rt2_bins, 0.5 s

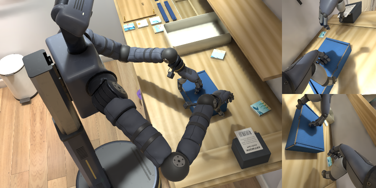R 532 -301 907, 36 -19 -91, 66 74 11, 55, tips 15 12 124, 21 82 125, 4 81 125, -13 82 122, -27 83 109. L 476 -103 870, -11 1 -99, -78 61 9, 58, tips 15 -11 124, 21 -83 125, 4 -83 125, -13 -84 122, -27 -86 109. Base. Camera -60 -965 2030, 21 63 -75, 88 -45 -13

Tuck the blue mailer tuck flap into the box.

0 132 111 122 72 170 139 110 128 128 128 128 128 128 128 128 128 128 128 128 128 128 128 128 128 128 128 128 128 102 128 128 128 128 128 128 128 129 128 128 128 128 128 128 128 128 128 128
